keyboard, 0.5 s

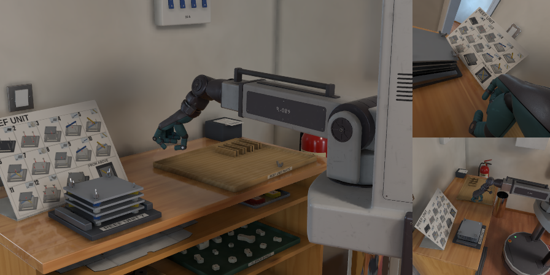R -113 485 1685, -1 100 -2, -94 0 33, 10, tips 18 27 104, 18 68 105, 7 37 87, -9 31 79, -18 32 71. Base. Camera 627, 0 25 97, 100 1 0

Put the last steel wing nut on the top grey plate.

> d89 f2 w83 e24 x1
